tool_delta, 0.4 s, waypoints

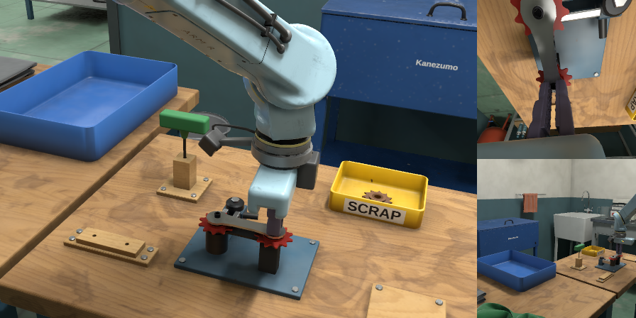R 60 387 550, 0 100 0, 25 0 97, 7. Camera 1272, 2 48 88, 100 -4 0

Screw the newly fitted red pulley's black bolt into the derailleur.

R497499499499501609493
